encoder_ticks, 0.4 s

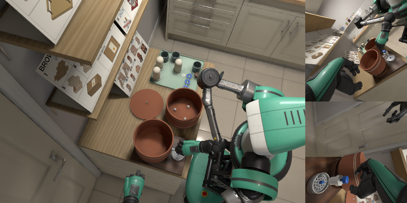R joints 105 6 -106 128 39 -99 78, 355 67 189, 47 -35 -81, 77 60 19, 20, tips 15 22 124, 16 72 125, 6 43 74, -10 39 65, -22 40 58. L joints 71 44 -10 70 99 -114 -63, 500 332 388, 18 -25 -95, -2 97 -26, 24, tips 15 -27 124, 24 -66 126, 7 -66 125, -10 -41 66, -22 -39 60. Torso joints 307. Base. Camera 382 484 1556, 13 -42 -90, -96 -29 0
3248,2116,841,3500,2491,922,2939,20,15,22,124,16,72,125,6,43,74,-10,39,65,-22,40,58,2852,2553,1933,2844,3173,748,1332,24,15,-27,124,24,-66,126,7,-66,125,-10,-41,66,-22,-39,60,307,0,0,2048

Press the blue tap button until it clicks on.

3209,2140,878,3508,2481,872,3079,20,15,23,124,15,72,125,6,43,75,-10,40,65,-21,39,60,2847,2554,1934,2846,3173,749,1331,24,15,-27,124,24,-67,126,7,-67,125,-10,-41,66,-21,-39,60,309,0,0,2048
